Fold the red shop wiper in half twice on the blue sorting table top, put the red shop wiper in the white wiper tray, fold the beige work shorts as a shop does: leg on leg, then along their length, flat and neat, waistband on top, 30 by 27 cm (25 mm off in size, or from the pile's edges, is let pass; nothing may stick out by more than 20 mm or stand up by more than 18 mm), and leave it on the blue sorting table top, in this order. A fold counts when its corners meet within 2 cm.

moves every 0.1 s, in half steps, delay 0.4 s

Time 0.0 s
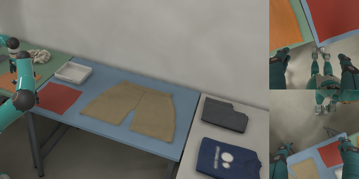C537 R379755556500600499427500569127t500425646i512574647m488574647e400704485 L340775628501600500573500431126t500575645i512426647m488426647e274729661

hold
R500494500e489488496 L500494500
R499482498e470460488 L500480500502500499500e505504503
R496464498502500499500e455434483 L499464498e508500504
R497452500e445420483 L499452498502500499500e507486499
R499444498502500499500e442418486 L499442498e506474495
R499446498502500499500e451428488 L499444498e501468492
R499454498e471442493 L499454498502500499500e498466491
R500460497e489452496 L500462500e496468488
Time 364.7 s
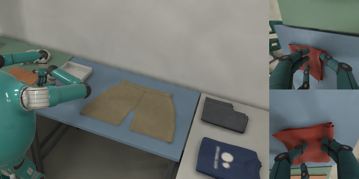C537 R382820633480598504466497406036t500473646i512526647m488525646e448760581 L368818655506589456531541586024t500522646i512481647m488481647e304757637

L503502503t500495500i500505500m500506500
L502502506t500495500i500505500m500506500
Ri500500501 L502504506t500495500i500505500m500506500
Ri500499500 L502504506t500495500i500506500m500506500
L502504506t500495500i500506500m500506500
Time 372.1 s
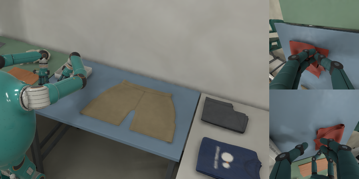C537 R400807655460591489467474409032t500475646i512524647m488524647e441751589 L369817654506589456531540586000t500507646i512496647m488499647e305758636

R489500489502488499500 L496484495
R486500486500484500500 L493480494501500497500
R484500487500482500500i500503500 L493478494503500497500e475490507
R483500489502482499500 L493478492503498497500
R482502492502482499500 L490476491505498496500
R480502497502482499500 L489476487506500493500
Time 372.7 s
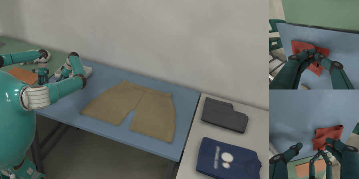C537 R398807653461591486475475406067t500457646i512541647m488541647e440751590 L368815654507590457530539587000t500507646i512496647m488499647e301758637

R476502505502480499500 L489476487506500493500
R473504508502480499500 L489478487506498493500
R471508509500482500500 L489480487505498492500
R473506508500482500500 L491480486505498492500
R474506505502482499500 L491482488506500493500
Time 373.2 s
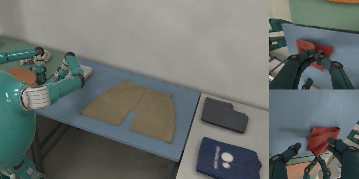C537 R393807651464591481492477403070t500456646i512543647m488542647e436751592 L366808651512592462531533589000t500507646i512496647m488499647e292756638

R475508501502482499500 L491484488504500494500
R477510500500484500500 L493486488504500494500
R478510500500486500500 L495488491505500496500
R481508501500488500500 L495492493503498497500
R485506501500492500500 L496494495501498497500
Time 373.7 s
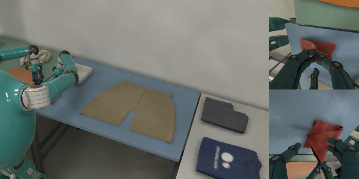C537 R385809653468592476509478403070t500456646i512543647m488542647e425750596 L363803648518593468532525591000t500507646i512496647m488499647e283756638

R489504500500494500500 L497496497501500497500
L499498498
hold
R500500500
hold
